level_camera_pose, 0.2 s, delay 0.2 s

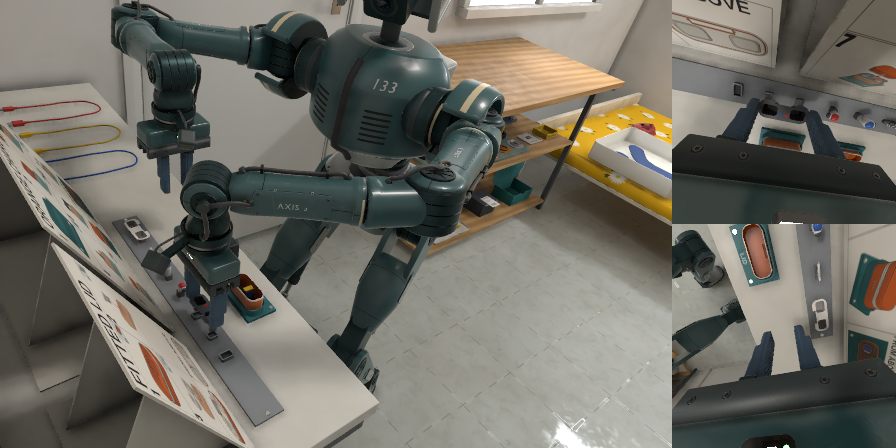R -198 537 796, 1 100 0, -77 1 -64, 28. L -99 594 567, 0 100 0, -63 1 77, 63. Base. Camera 1429, 10 58 81, 98 -17 0
R451634449501600500423501436028 L475649392500600500437501577063 B500500500

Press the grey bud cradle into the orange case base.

R450634449 L482641400501600500437501577053
